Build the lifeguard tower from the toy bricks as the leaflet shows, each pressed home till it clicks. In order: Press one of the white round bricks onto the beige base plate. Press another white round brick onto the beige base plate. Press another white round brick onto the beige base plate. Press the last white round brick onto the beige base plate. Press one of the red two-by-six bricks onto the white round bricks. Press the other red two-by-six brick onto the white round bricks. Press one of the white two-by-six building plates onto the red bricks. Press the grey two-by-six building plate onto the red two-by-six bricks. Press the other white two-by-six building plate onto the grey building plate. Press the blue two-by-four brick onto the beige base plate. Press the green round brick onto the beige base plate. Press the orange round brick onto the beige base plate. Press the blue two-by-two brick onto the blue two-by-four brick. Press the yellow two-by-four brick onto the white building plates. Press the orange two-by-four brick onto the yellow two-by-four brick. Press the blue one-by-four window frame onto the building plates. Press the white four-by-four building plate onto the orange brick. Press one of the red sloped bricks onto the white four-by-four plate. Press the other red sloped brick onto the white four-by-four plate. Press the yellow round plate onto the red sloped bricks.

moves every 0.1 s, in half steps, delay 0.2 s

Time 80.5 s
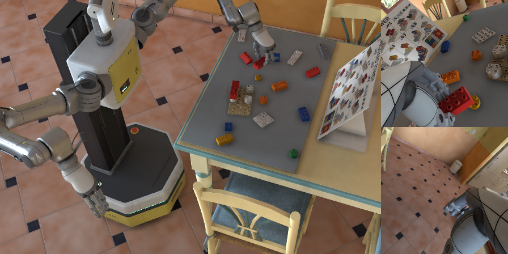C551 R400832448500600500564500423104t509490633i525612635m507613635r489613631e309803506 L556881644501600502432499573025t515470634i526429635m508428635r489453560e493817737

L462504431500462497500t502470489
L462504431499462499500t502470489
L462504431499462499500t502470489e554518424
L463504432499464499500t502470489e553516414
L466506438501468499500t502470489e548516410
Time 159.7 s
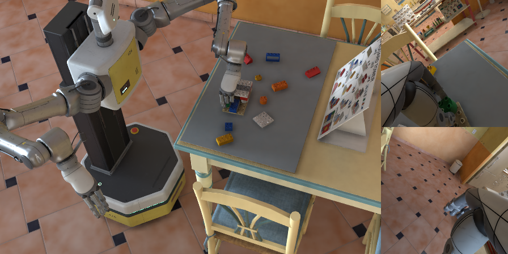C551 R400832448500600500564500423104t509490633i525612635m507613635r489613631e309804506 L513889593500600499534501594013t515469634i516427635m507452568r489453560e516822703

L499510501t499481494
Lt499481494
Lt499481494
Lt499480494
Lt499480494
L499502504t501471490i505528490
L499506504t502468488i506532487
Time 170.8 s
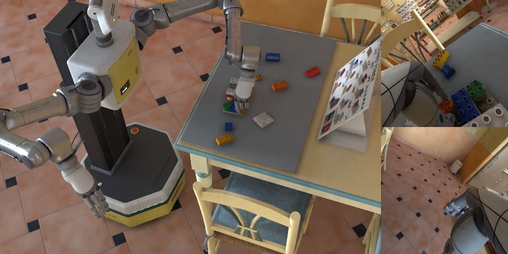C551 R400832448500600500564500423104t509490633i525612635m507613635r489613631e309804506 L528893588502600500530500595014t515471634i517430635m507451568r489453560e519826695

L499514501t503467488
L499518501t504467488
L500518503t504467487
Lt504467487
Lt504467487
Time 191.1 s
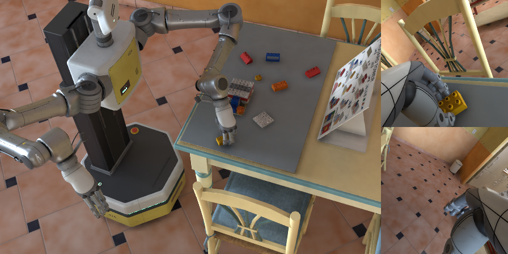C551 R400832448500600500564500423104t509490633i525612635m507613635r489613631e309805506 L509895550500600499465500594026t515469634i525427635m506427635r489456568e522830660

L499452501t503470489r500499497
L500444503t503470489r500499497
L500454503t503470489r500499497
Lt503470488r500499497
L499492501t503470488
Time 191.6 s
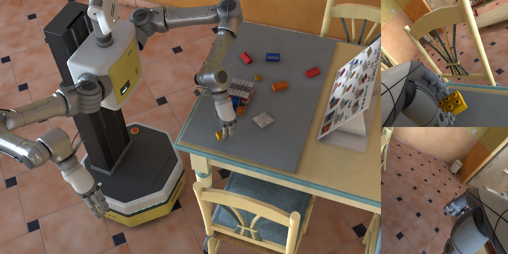C551 R400832448500600500564500423104t509490633i525612635m507613635r489613631e309805506 L509884550500600499465501594026t515469634i525428635m507428635r489455563e521824661

Lt503470489r500499499
Lt502471489
L504496518499504499500t502471489
L513492544500512500500t502470489e501488544
L522488574500522500500t502470489e500480576
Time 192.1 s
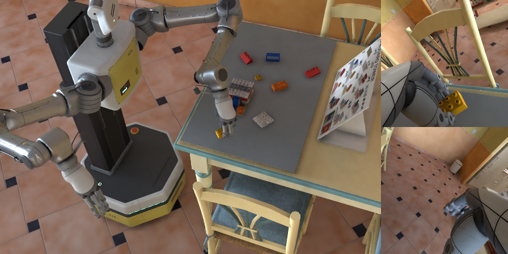C551 R400832448500600500564500423104t509490633i525612635m507613635r489613631e310805506 L509883550500600499466501594026t515469634i526428635m507427635r489454561e521822661

L529484592499528501500t502470489e494474596
L534484602499530501500t502470489
L535484603500530503500t502470489
L535484603501532501500t502470489
L534484605501532501500t502470489
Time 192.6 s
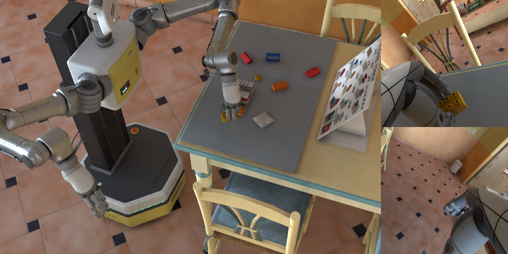C551 R400832448500600500564500423104t509490633i525612635m507613635r489613631e309805506 L516880571500600498486502599025t515469634i526428635m507427635r489454561e520817682

L534486605501532501500t502470489
L534488605500530503500t502471489
L534492605500532503500t502471489
L535496603501532501500t502471489e476510561
L531500596501530501500t502470489e477508551
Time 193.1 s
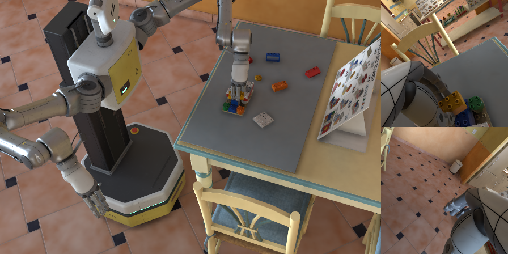C551 R400832448500600500564500423104t509490633i525612635m507613635r489613631e309805506 L524876597499600498514502599025t515469634i525428635m507427635r489454561e513814705

L527500584501526501500t502470489
L521502567503520503500t502471489
L517504548501514501500t502471489
L510506530501508501500t502471489
L504504516501504501500t502471489
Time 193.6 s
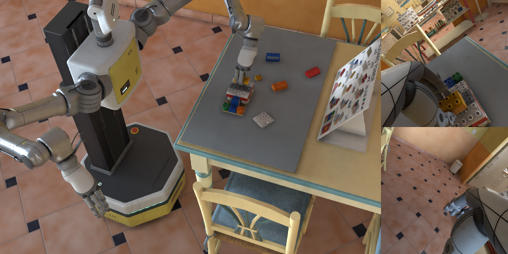C551 R400832448500600500564500423104t509490633i525612635m507613635r489613631e309805506 L531877618498600498536502593025t515469634i525428635m507427635r489454561e507817719

Lt502471489
Lt502471489
Lt502471489
L499504501t502471489
L497512500t502471489
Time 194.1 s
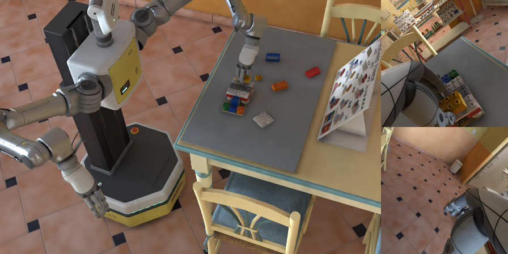C551 R400832448500600500564500423104t509490633i525612635m507613635r489613631e310804506 L532878620497600499538502592025t515469634i525428635m507427635r489454561e507818720

L497518500t502471489
L499514501t502471489
L499508501t502471489
L499506501t502471489
L497506503t502471489
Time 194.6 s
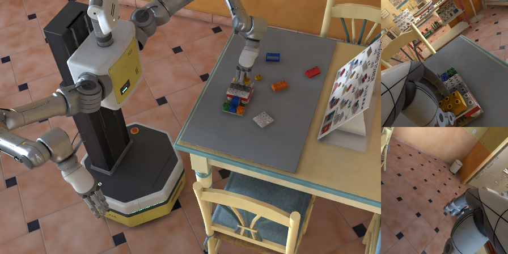C551 R400832448500600500564500423104t509490633i525612635m507613635r489613631e310804506 L532881620497600499538502592025t515469634i525428635m507427635r489454561e507820720

Lt502471489
Lt502471489
Lt502471489
Lt502471489
L499502501t503461482i498521492m499520491
L499506501t504458481i497522492m498521491
L499510501t504458480
L499514501t504458480m498521491
L500518503t504458480
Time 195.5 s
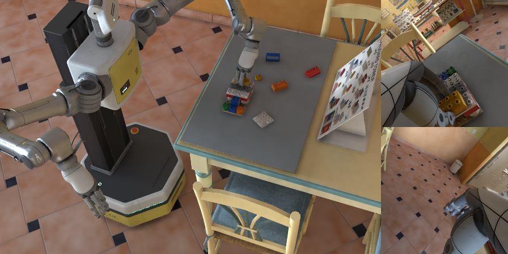C551 R400832448500600500564500423104t509490633i525612635m507613635r489613631e310804506 L532882620498600499538502592025t515469634i526428635m507428635r489454561e507820720

L500520503t504458480i498522492
L500524503t505457479
L500528503t505457479
L500528503t505457480m500521491
Lt505457480
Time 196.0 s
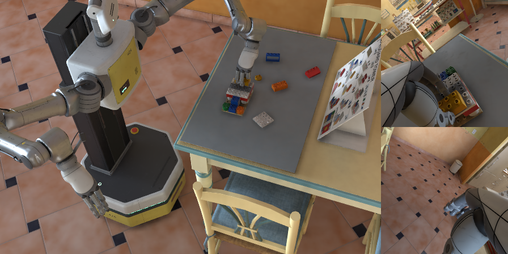C551 R399832448500600500564500423104t509490633i525612635m507613635r489613631e310804506 L532883620498600498538502592025t515469634i526428635m506428635r489454561e508821720

Lt505457480
Lt505457480
Lt505457480
L500516503t505460482i497519493m499519492e503498494
L500502503t504463484i497518494m499518493
L500496503t502480494i499509498m499509497
Lt500501500i500501500m500501500
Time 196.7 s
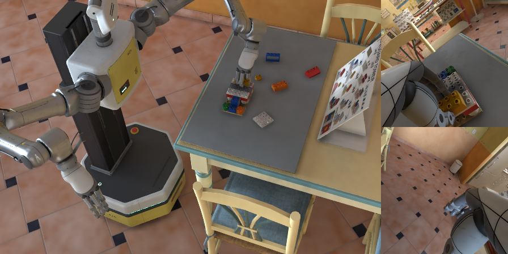C551 R399832448500600500564500423104t509490633i525612635m507613635r489613631e310804506 L532883620498600498538502592025t515469634i526428635m507428635r489454561e508820719

Li501500500m500500499
L497498503
Lt500499500i500499500m500500499
Lt500500499m500499500
Lt499504499i499495499m500495500
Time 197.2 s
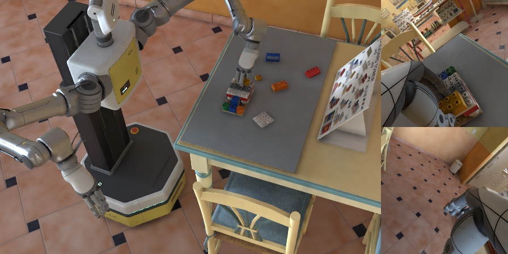C551 R400832448500600500564500423104t509490633i525612635m507613635r489613631e310805506 L532883620497600499538502592029t515472634i527427635m507426635r489454561e508820719

Lt499506500i499494500m500493501r500502505
Li500495500m500496500r500503507
Lt500502501i500499501r500502508
L499492501m499502500r500500506
L499482501r500500504
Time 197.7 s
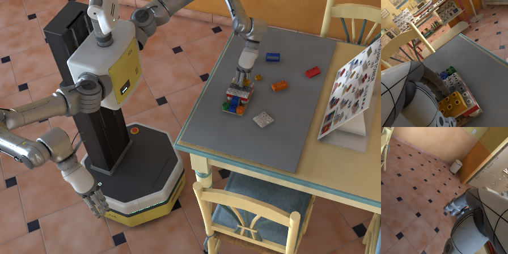C551 R400832448500600500564500423104t509490633i525612635m507613635r489613631e310804506 L532883620497600499538502592041t514478634i526421635m507420635r489457566e507820720

L499466501t500499500i500501500
L500454503
L500458503
L499478501
L499494501
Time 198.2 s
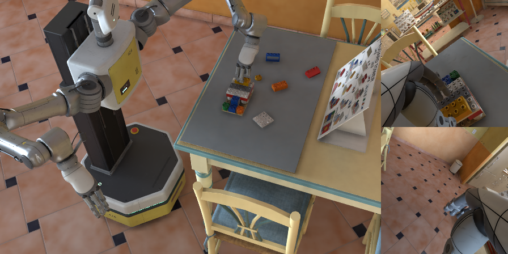C551 R400832448500600500564500423104t509490633i525612635m507613635r489613631e310804506 L532875620498600499538502592039t514477634i526422636m506422635r489457571e507818720

hold
hold
L527496504501486499500t499503500i500497500m500496500
L555496504501472499500
L572500504501464499500i500497500e504494490
L575506504501462499500
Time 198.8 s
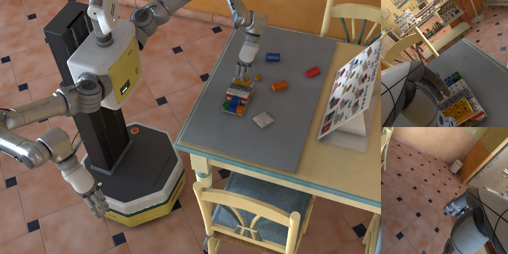C551 R400832448500600500564500423104t509490633i525612635m507613635r489613631e310804506 L534874620498600499535502594039t514477634i526421636m506422635r489457571e507817720

L575512504501462499500
L574520503500462497500
L575526504500462497500
L574528506500462497500
L572528504500462497500e511504480
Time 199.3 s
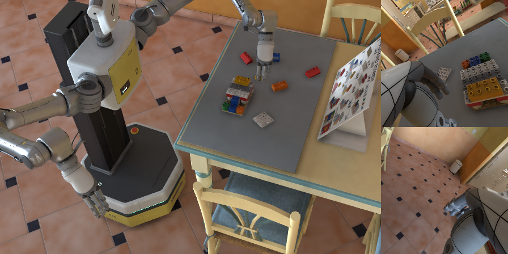C551 R400832448500600500564500423104t509490633i525612635m507613635r489613631e310805506 L553876621498600500503500600045t514480634i526419636m506418635r489457571e508817717

L565526503501466496500
L554520503501472496500
L540514503499478496500
L523508503
hold
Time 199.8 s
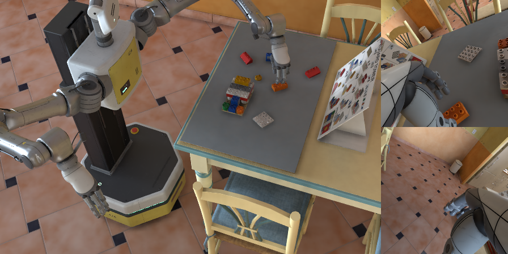C551 R400832448500600500564500423104t509490633i525612635m507613635r489613631e309805506 L571883621499600500473499596045t514480634i526418636m506418635r489457571e511819712

L500500503501498499500
hold
L499498501500500500500
hold
hold
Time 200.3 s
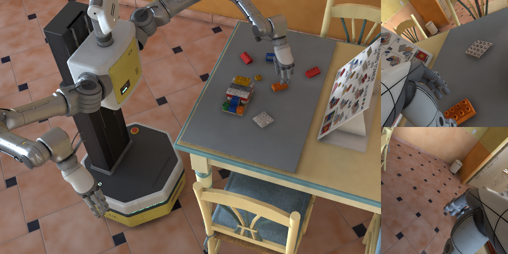C551 R400832448500600500564500423104t509490633i525612635m507613635r489613631e309805506 L574884621500600500467500594045t514480634i526418636m506418635r489457571e512819712

L496528501
L494554500
L497556500
L499538501
L499522501
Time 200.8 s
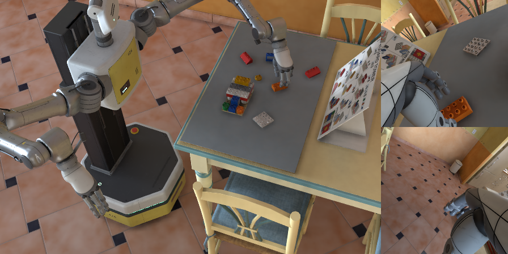C551 R400832448500600500564500423104t509490633i525612635m507613635r489613631e309805506 L574889621500600500467500595045t514480634i526418636m506418635r489457571e512822712

L499510501
L499504501
hold
hold
Lt500497500i500502500m500501500
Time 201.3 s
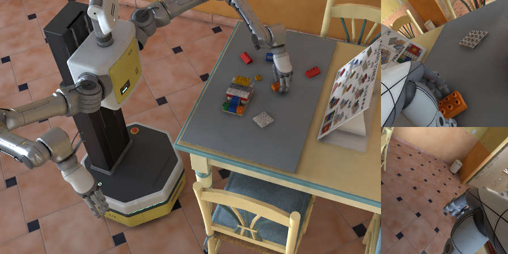C551 R400832448500600500564500423104t509490633i525612635m507613635r489613631e309805506 L574896621500600500467500595045t514480634i526418636m506418635r489457571e513825711

Lt501494500i500506500m500505500
hold
Lt501495500i500506500m500505500
Lt501496500i500506500m500505500
Lt501496500i500506500
Lt501496500i500506500m500504500
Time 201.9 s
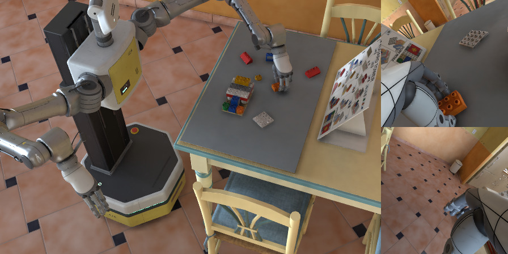C551 R400832448500600500564500423104t509490633i525612635m507613635r489613631e309805506 L574896621500600500467500595033t515473634i526425636m506424635r489457571e513825711

Lt500501500i500501500m500505500
L499496501m500502500
L499490501t501487497i499508498m500504498r500500499
L499482501t503473492i498514496m500508496r500500497
L499470501t504466488i497517494m500513494e497480497
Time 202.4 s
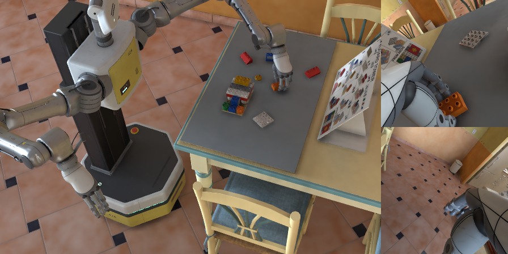C551 R400832448500600500564500423104t509490633i525612635m507613635r489613631e309805506 L574895621500600500467500595030t514474635i526428636m506428636r489457571e513825711

L499460501t503468488i497517494r500500497e497478497
L499448501t503469489i497518494r500500497
L499448501t503469489r500500497
L500462503t503469489r500500497
Lt503469488r500499497
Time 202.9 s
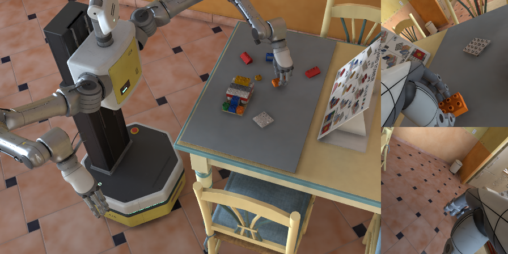C551 R400832448500600500564500423104t509490633i525612635m507613635r489613631e309805506 L574886621500600500467500595025t515471634i525430636m507428635r489457566e512820712

Lt503469488r500499497
Lt503469489r500499497
L493496501500502500500t503469489r500499498
L470484501500512500500t503469489
L446472500499524501500t503469489r500498499
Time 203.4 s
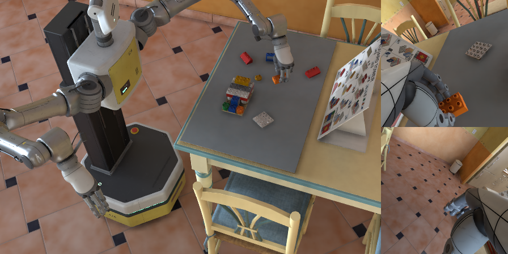C551 R400832448500600500564500423104t509490633i525612635m507613635r489613631e309805506 L574883621500600500468500595025t515471634i525430636m507428635r489456562e511819712

L431462498499532504500t503469489
L426462500500536506500t503469489
L424464500499536504500t503469489e491488511
L422468498499536504500t503469489e491486508
L424474500499536504500t503469489e494490506
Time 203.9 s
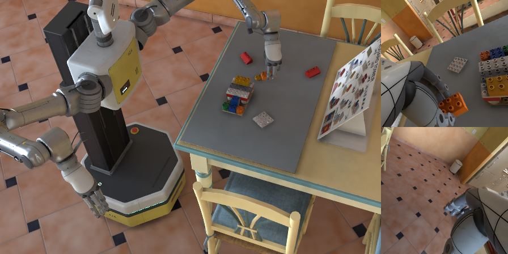C551 R400832448500600500564500423104t509490633i525612635m507613635r489613631e309805506 L559876621498600500491500600025t515471634i525430636m507428635r489453561e509817716

L424484500500538506500t503469489
L426494500499536507500t503469489
L429500500499534507500t503469489
L441504500499528504500t503469489
L456506501499520504500t503469489
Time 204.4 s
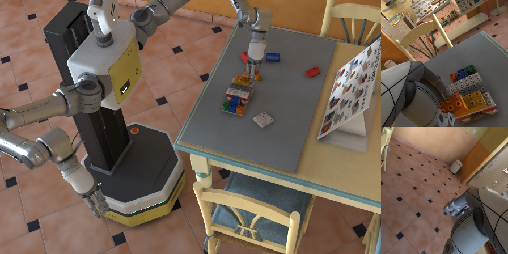C551 R400832448500600500564500423104t509490633i525612635m507613635r489613631e310805506 L540871620495600500522501597025t515471634i525430636m507428635r489453561e507815719

L475504500500512503500t503469489
Lt503469489i499517495
Lt503469489
Lt502469489
L500500503t503469489
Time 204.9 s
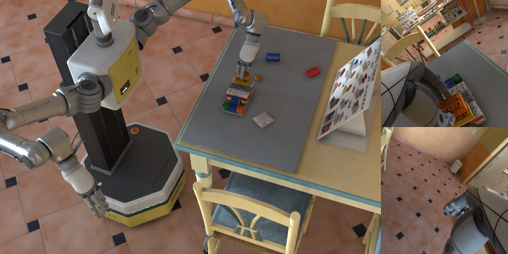C551 R400832448500600500564500423104t509490633i525612635m507613635r489613631e310805506 L532872620493600500535502594025t515471634i526430636m507428635r489453561e507816719

L500510503499498501500t503469489
L500518503t503469489
L500518503499498501500t503469489
L500510503t503469489
L499508501t503469489
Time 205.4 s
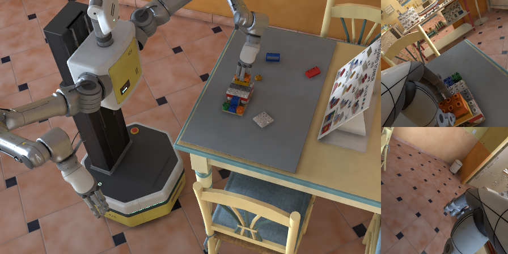C551 R400832448500600500564500423104t509490633i525612635m507613635r489613631e310805506 L532875620492600500534503594025t515471634i527430636m508428635r489453561e507817719

L499506501t503469489
L499504501t503469489
Lt503469489
Lt503469489
Lt503469489m498513495
Lt504464486i496519493m498516494
L500506503t505457481i496523491m498519492
L500510503t506456480m499520492
L500514503t506456479m499520491e503498494
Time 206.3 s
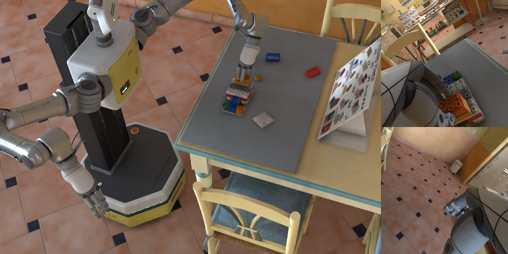C551 R400832448500600500564500423104t509490633i525612635m507613635r489613631e310805506 L532877620492600499533503594025t515471634i526430636m506428635r489453561e507818719

L500516503t506456479i495523491
L500520503t506456479
L500524503t506456480
L500528503t506456479
L500530503t506456479
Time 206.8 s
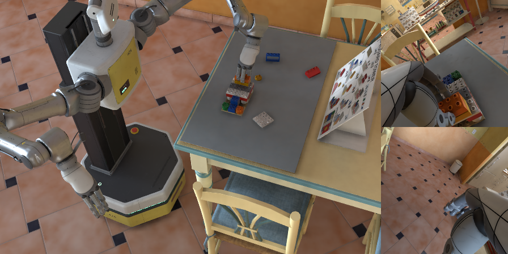C551 R399832448500600500564500423104t509490633i525612635m507613635r489613631e310804506 L532877620493600499533503594025t515471634i526430636m506429634r489453561e507818719

Lt506456480i497524491
Lt506456480
Lt506456480
Lt506456480
L500522503t505457481i495522491m500518492
L500510503t505460483i496520492m500517493
L500500503t503470490i497515495m500512496
L500498503t501490498i500506499m499505499
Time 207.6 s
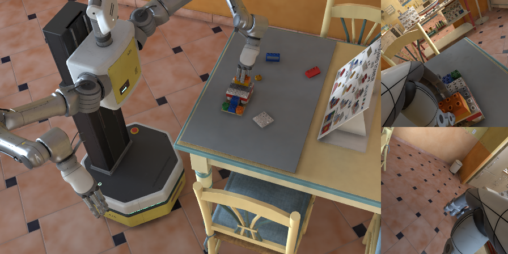C551 R399832448500600500564500423104t509490633i525612635m507613635r489613631e310804506 L532878620493600499533503594025t515471634i526430635m507429634r489453561e508818719

Lt500501500i501500500m499500500
hold
Lt500500499i501500500m500500499
Lt500500499i500499500m500499500
Lt500502500i500497500m500497500
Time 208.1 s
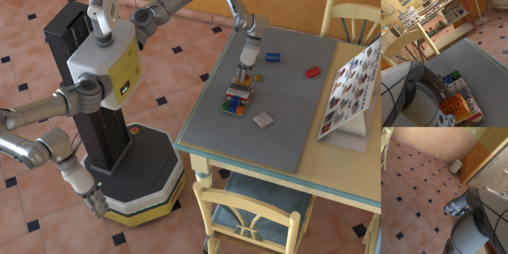C551 R400832448500600500564500423104t509490633i525612635m507613635r489613631e310805506 L532877620492600500533503594029t515473634i527429636m506427635r489453561e507818719

Lt499505500i499492499m500493500r500501503
Lm500493500r500502506
Lt500502501i499496500m500496501r500503507
L499496501r500502507
L499486501m501502500r500501505
L500474503t500499500
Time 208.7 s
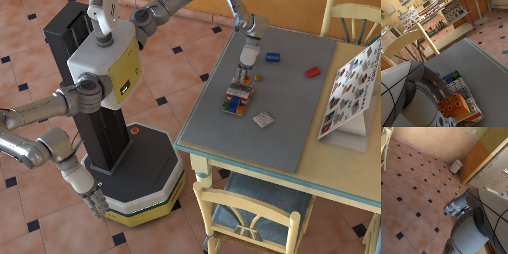C551 R400832448500600500564500423104t509490633i525612635m507613635r489613631e310805506 L532878620492600499533503594041t514478634i526421635m506420635r489456566e507818719

L500460503
L499452501
L499466501
hold
L499498501
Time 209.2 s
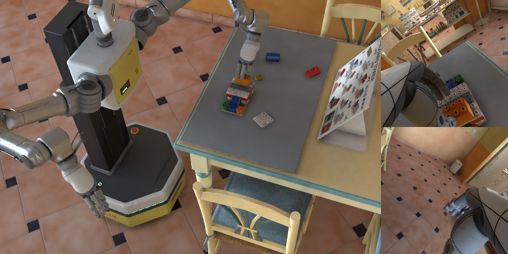C551 R400832448500600500564500423104t509490633i525612635m507613635r489613631e310805506 L532870620492600499533503594039t514477634i526422636m507422635r489457571e507816719

hold
hold
Lt499503500i499495501m499504498
Lt498513501i497484502m498518487
Lt496525501i494475501m499530465
Lt496529499i493474498m500525455
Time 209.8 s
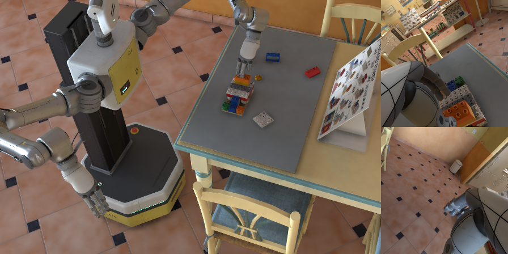C551 R400832448500600500564500423104t509490633i525612635m507613635r489613631e310805506 L532869620492600499533503594039t514477634i526421636m507423635r489457571e507815719

Lt497521497i494482496m501512461
Li496491497m501502479
hold
hold
Lm500500499
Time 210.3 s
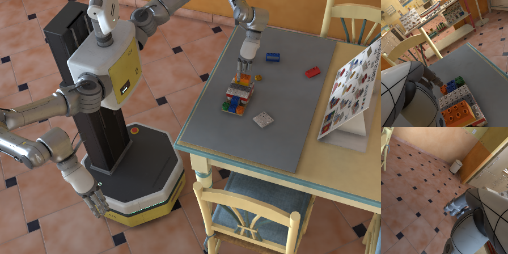C551 R400832448500600500564500423104t509490633i525612635m507613635r489613631e310805506 L532869620492600499533503594072t509509633i517389634m506453583r489457571e507815719

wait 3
L514500520499514499500t501495501i500507502
L528500537499528499500t501491501i499510501
L535500544497536500500t502489501i500509501e513514484
L534500543497538500500t502490500i500505500e514512480
L534500543499538499500t500496500i500505500e516510476
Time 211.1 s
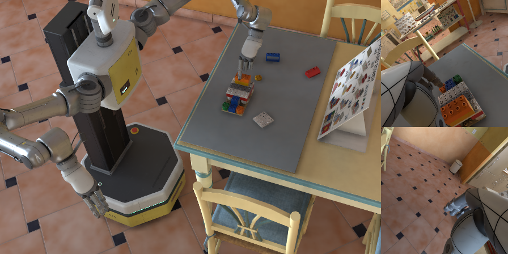C551 R400832448500600500564500423104t509490633i525612635m507613635r489613631e310805506 L535869623493600499542503591066t509505634i516394635m507453580r489457571e507817719

L532500544501536499500i500502500
L532502544501536499500t500492501i500510501m500500499r500500499
L532504544500536500500t500499500i500501500m500501500r500500501
L535508544499536499500t500495500i500506500m500500499r499500500
L535512544500536497500t500503499i500497499m500500501r500500501
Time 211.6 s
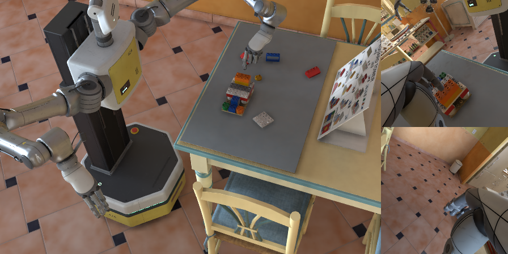C551 R400832448500600500564500423104t509490633i525612635m507613635r489613631e309805506 L544869634494600500569504572053t511496634i516402636m507453580r489457571e510819714

L534514543500538497500
L534516543501538499500
L534516543501536499500e516512465
L532518544500536497500e516510468
L532516544500536497500e513508468
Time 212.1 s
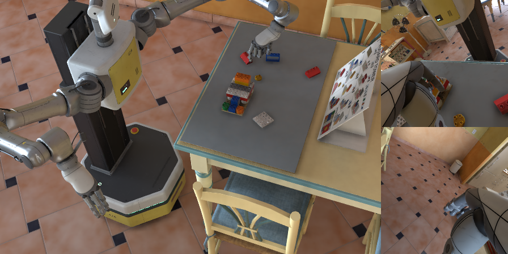C551 R400832448500600500564500423104t509490633i525612635m507613635r489613631e309805506 L553872645495600500589505546051t511496634i516403635m507453581r489457571e514824708

L534518543501538496500e511500463
L535518541501538496500e509478458
L534516543501536496500e507464456
L532514544499536496500e509462455
L532514544499536496500e506470455
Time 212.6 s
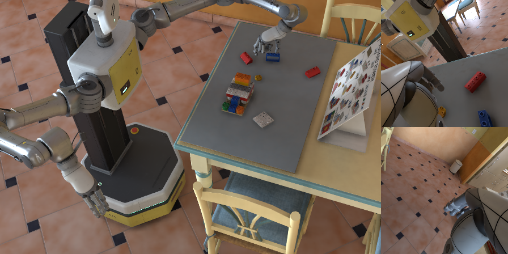C551 R400832448500600500564500423104t509490633i525612635m507613635r489613631e309805506 L563877656497600500599503515052t511496634i516403635m507453581r489457571e517824700

L530512538501532496500e506484460
L524510533501526496500e506492469
L513504518501516496500
hold
L500498503
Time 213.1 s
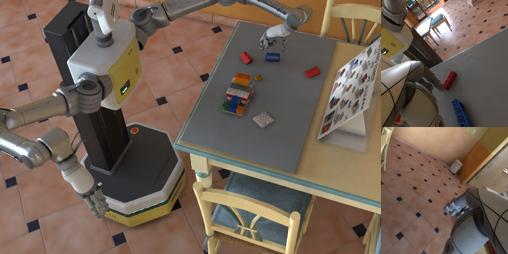C551 R400832448500600500564500423104t509490633i525612635m507613635r489613631e309805506 L571881665499600499599501486052t511496634i516403635m507453581r489457571e518817691

hold
hold
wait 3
L496500501
hold
hold
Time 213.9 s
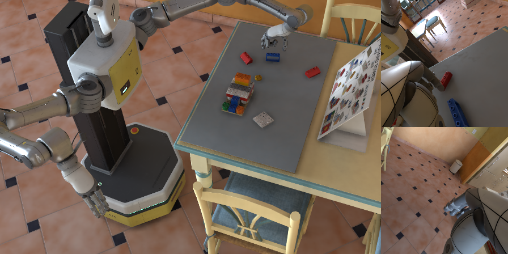C551 R400832448500600500564500423104t509490633i525612635m507613635r489613631e309805506 L571881666500600500599500484052t511496634i516403635m507453581r489457571e518817690

hold
L499526501
L499550501
L499552501
L499536501500500500500
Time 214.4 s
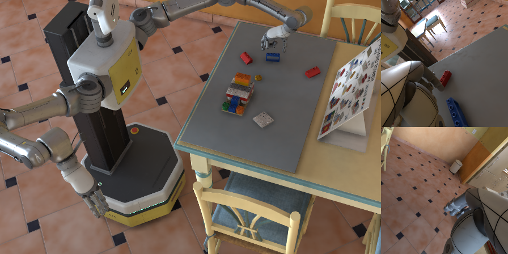C551 R399832448500600500564500423104t509490633i525612635m507613635r489613631e309805506 L571885666500600500599500484052t511496634i516403635m507453581r489457571e518818691

L497520503
L499510501
L499504501
hold
hold
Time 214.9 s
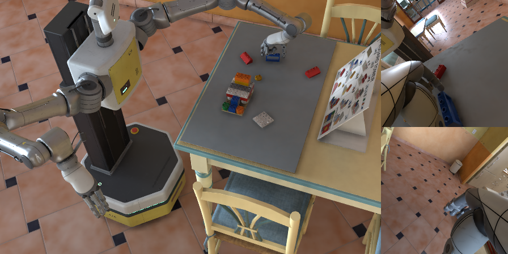C551 R400832448500600500564500423104t509490633i525612635m507613635r489613631e309805506 L571892666500600500599500484052t511496634i516403635m507453581r489457571e519823691

Lt500497500i500503500
Lt501494500i500507500
hold
Lt501494500i500506500
Lt501495500i500506500
Lt501495500i500506500
